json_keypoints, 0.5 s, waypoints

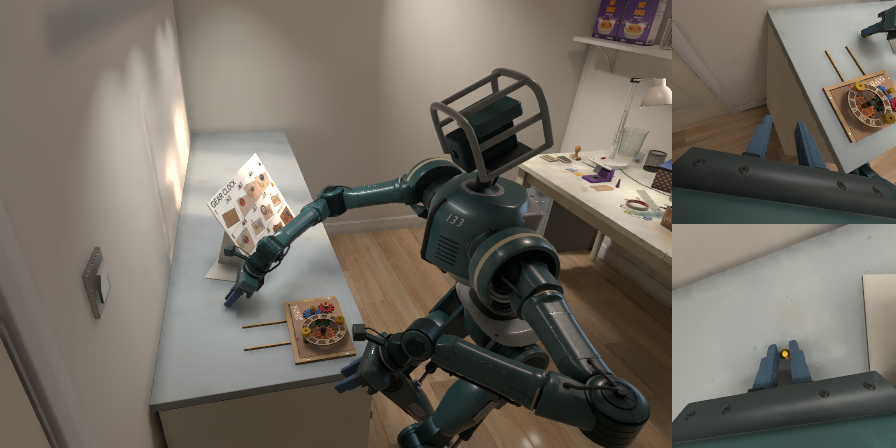R 663 -157 18, 59 -8 -80, -11 -99 2, 16. L 428 270 115, 58 -34 -74, -51 -86 0, 32. Base. Camera 595 893 836, -19 -85 -49, -98 21 2
{"right": {"points": [592.5, -147.3, 114.2, 665.4, -139.0, 17.6, 661.4, -174.6, 18.1]}, "left": {"points": [358.3, 310.5, 203.3, 414.6, 247.1, 114.6, 441.0, 291.9, 114.6]}, "base": [0.0, 0.0, 0.000]}

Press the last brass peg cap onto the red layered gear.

{"right": {"points": [593.1, -146.5, 124.2, 665.1, -146.1, 27.7, 662.9, -166.0, 28.0]}, "base": [0.0, 0.1, 0.000]}
